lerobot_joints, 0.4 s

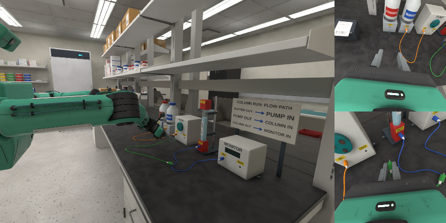R joints 95 12 -112 78 -138 72 102, 804 -69 970, 77 -27 -59, -33 -94 0, 13. L joints 63 83 -58 124 -127 49 44, 607 398 1094, 84 -12 -53, -15 -99 0, 43. Torso joints 629. Base. Camera 358 -808 1293, 47 86 -18, 88 -48 2
{"right_j1.pos": 94.9, "right_j2.pos": 12.4, "right_j3.pos": -112.2, "right_j4.pos": 77.9, "right_j5.pos": -137.9, "right_j6.pos": 72.5, "right_j7.pos": 102.2, "right_grip.pos": 11, "left_j1.pos": 62.6, "left_j2.pos": 82.5, "left_j3.pos": -57.5, "left_j4.pos": 124.0, "left_j5.pos": -126.6, "left_j6.pos": 49.1, "left_j7.pos": 44.3, "left_grip.pos": 39, "t1.pos": 628.9, "forward.pos": 0.0, "left.pos": 0.0, "turn_left.pos": 0.0}

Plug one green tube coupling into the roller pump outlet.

{"right_j1.pos": 93.4, "right_j2.pos": 11.9, "right_j3.pos": -111.9, "right_j4.pos": 74.5, "right_j5.pos": -140.9, "right_j6.pos": 57.1, "right_j7.pos": 92.5, "right_grip.pos": 0, "left_j1.pos": 62.6, "left_j2.pos": 82.6, "left_j3.pos": -57.6, "left_j4.pos": 124.0, "left_j5.pos": -126.6, "left_j6.pos": 49.1, "left_j7.pos": 44.3, "left_grip.pos": 39, "t1.pos": 628.8, "forward.pos": 0.1, "left.pos": 0.0, "turn_left.pos": 0.0}
